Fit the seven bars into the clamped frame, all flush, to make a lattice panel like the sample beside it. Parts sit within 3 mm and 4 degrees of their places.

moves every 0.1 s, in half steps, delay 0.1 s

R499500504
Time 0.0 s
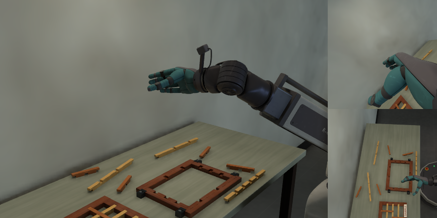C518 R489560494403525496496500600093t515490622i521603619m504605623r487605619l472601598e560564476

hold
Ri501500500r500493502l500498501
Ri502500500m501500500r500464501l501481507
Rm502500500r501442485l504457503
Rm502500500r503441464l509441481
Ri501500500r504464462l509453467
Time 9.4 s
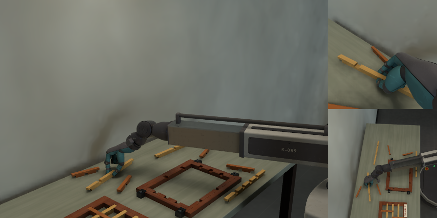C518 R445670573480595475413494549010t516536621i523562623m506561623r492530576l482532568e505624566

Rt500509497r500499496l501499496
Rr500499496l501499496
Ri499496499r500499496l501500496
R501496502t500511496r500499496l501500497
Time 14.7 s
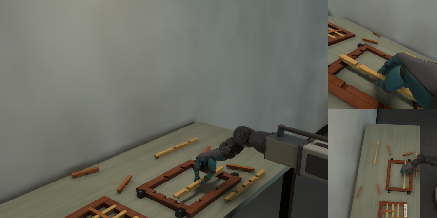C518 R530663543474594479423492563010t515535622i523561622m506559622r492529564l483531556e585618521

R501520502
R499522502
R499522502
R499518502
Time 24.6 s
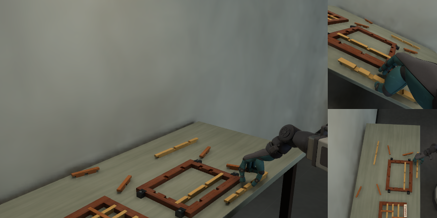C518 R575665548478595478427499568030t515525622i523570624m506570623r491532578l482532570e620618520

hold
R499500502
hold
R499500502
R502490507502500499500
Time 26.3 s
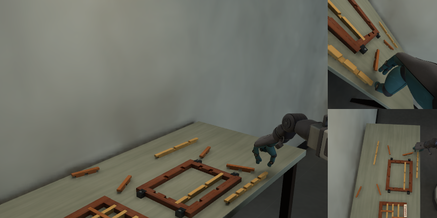C518 R596659574513597518427498568030t515525622i524570624m506570623r491532578l482532570e623611526

R512512518510500494500
R506508508
hold
hold
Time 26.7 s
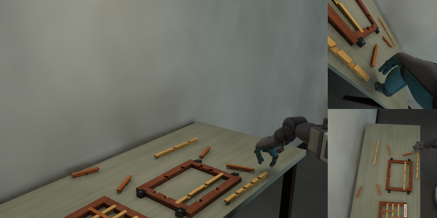C518 R599661577517596524426496568030t515525622i524570624m506570623r491532578l482532570e624613527

hold
B500504500
B499514500
B498528500
R495498497501500498500 B497541499
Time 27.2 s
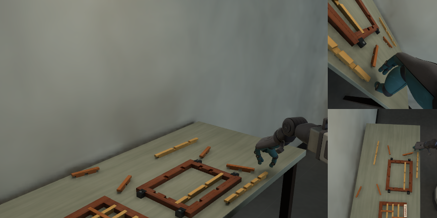C518 R598661576517596523427496568030t515525622i524570624m506570623r491532578l482532570e622613525

B496550499
B495555499
B495555500
B496550500
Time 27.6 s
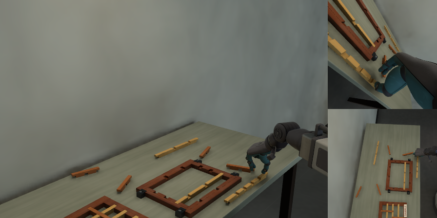C518 R585661560518596524427497568030t515525622i524570624m506570623r491532578l482532570e610613510

B497540500
B498527499
B499513499
hold
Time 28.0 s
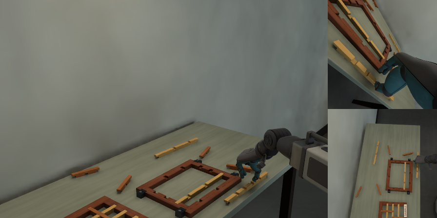C518 R574661547518595524427497568030t515525622i524570624m506570623r491532578l482532570e599613496

hold
hold
R498500499
hold
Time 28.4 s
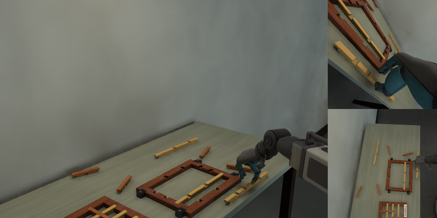C518 R574661547518596524427497568030t515525622i524570624m506570623r491532578l482532570e598613496

hold
R499502502
R499506502
R498510501
R497512503
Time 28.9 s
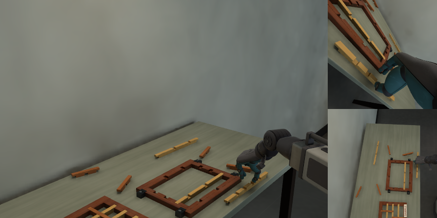C518 R574661547518596524427497568030t515525622i524570624m506570623r491532578l482532570e598614496

R499512504
R499512504
R499512502
R498514501
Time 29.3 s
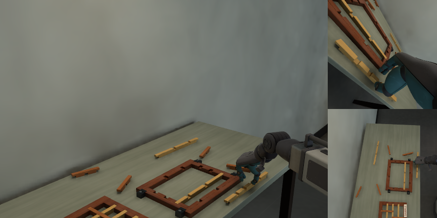C518 R574664547518596524427497568030t515525622i524570624m506570623r491532578l482532570e598616496

R499514502
R499512502t500504500i500492499m500497500
R500510500t500506500i500490499m500495500
R498512499m500495500
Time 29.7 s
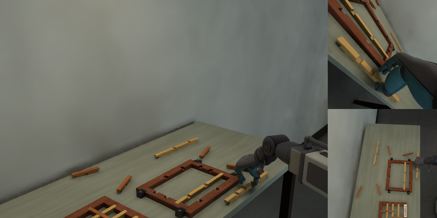C518 R574667547518596524427497568028t516526622i524568623m506569623r491532578l482532570e598618496

R498512501t499505500i500496499m500495500
R499512502t499505500i500496499m500495500
R499512502t500505500i500498500m500495500
R500508500t500500499i500504501m500495500
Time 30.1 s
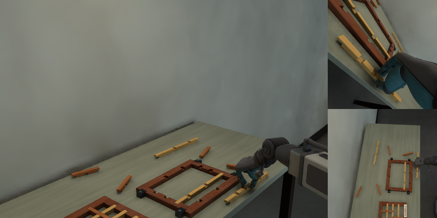C518 R574669547518596524427497568014t515532622i524559622m506562623r491532578l482532570e598620496

Rm500495500
Rt501504499i500501500m500499499
Rt501510497i500496499m500498498r500499498l501500499
Rt502515496i499494499m499496498r500499496l502499496
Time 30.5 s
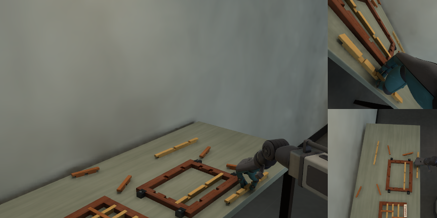C518 R574670547518596524427497568014t515532622i524562623m507559623r491532578l482532570e598621496

Rt501513496i499494499m499493497
Rm499492497r500499496l502499496
Ri499493498r500499496l502499496
Ri499495499r500499496l501499496
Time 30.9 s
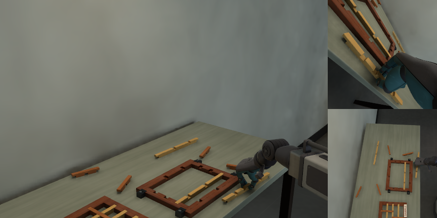C518 R574670547518596524427497568010t515535622i524560622m506559623r492530574l483531565e598621496

Rm500493497r500499496l501499496
R499498502r500499496l501500497
R499488502i499494499r500499496l501500497
R498474501r500499496
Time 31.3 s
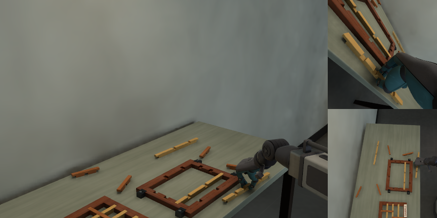C518 R574670547518596524427497568010t515535622i523560622m506559623r492529570l484530561e598620496

R486460505
R471452509500498500500t500512496r500500496l500501499
R444456516500496500500
R418466520500496500500
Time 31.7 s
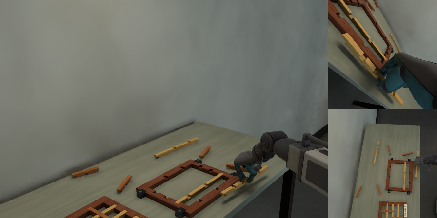C518 R571662548518596524426497568010t515535622i523560622m506559623r492528567l484530558e596614497

R402482520500496500500i500496499r500500497l500501500
R396494518500494500500
R395500514500494500500
R396504510500494500500
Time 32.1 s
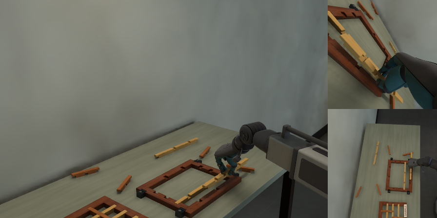C518 R552657551517596524424497565010t514535622i524559622m506559623r492529565l483531557e580610503

R401510505
R408518503499496502500
R424520499499496502500
R440520499
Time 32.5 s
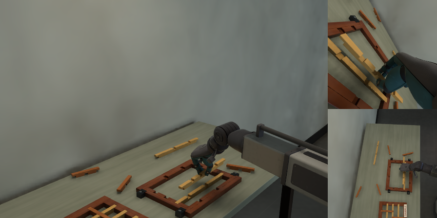C518 R531659553517596524422498563010t514535622i524559622m506559623r492529564l483531557e562612506

R461518498500498500500
R477514500500498500500
R490508499
hold
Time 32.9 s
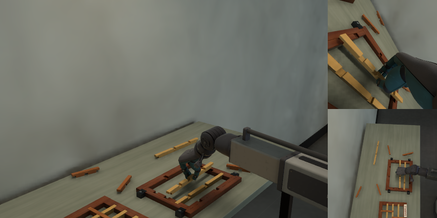C518 R521663552517596525421498561010t514535622i524559622m506559623r492529564l483531557e554615507

hold
hold
hold
R499500502499506502500
R499502502499510502500
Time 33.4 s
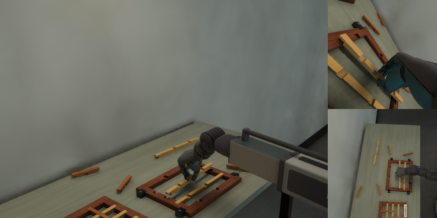C518 R521664552516596525421498561010t514535622i524559622m506559623r492529564l483531557e554615507

R498504501
R500508500
R500512500
R502518501
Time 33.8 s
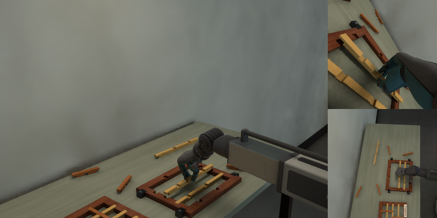C518 R521664552516596524424497565010t514535622i524559622m506559623r492529564l483531557e553616506

R499520502
R499520502
R499512502
hold
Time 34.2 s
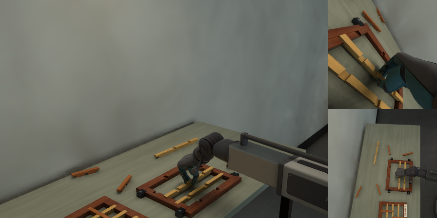C518 R521668552516596524424497565010t514535622i524559622m506559623r492529564l483531557e553619506

hold
R502502501
R502504499
R502504501
R499502502
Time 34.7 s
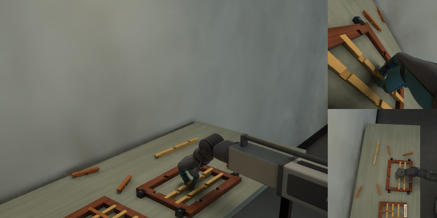C518 R521669552516596524424497565010t514535622i524559622m506559623r492529564l483531557e553620506

hold
Rt502511496i499495499
R499500502
hold
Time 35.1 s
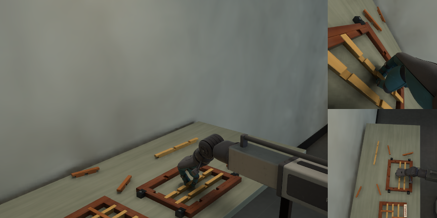C518 R521670552516596524424497565010t515535622i524559622m506559623r492529564l483531557e553620506

Rt501509497i499497499m500494497
R499502502t500503499i500499500m500498499r500500499
R500504500t499500500i500501500m500501500r500500499
Rt500499500r499500500
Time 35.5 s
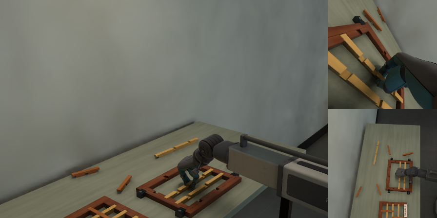C518 R521670552516596524424497565012t515534622i524560622m507560623r492529564l483531557e553621506

R500500500i500501500m500501500r499500500
Rt500499500i500501500m500501500r500500499
Rt500497500i500503501m500503500r500500499
R499500502t500494500i500506501m500507500r500500503l500499504
Rt500493500i500508501m500508500r500501507l500500504
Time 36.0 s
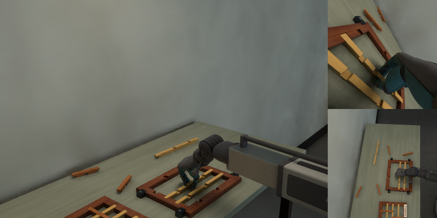C518 R521670552516596524424497565017t514531622i524563623m507563623r492529565l483531557e553621506

Ri500506500r500501505l500500508
Ri500504500r500500503l500500505
Rr499502507l499501505
Rl500501505
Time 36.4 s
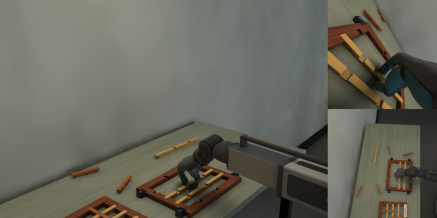C518 R521670552516596524424497565030t514525622i524570624m507570623r492529572l482531564e553621506

R499494502l500502504
R499480502l500501504
R502466507500502500500i500499500r500500501
R508452525
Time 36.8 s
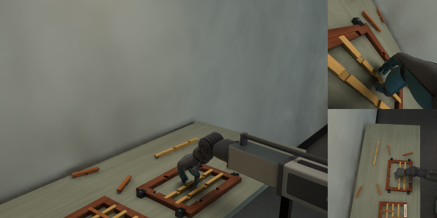C518 R521667552516596524424497565031t514525622i524571623m507570623r491531578l482532569e553619506

R514450549501502498500
R523462578502502499500
R532476599502504499500
R538490607502504499500
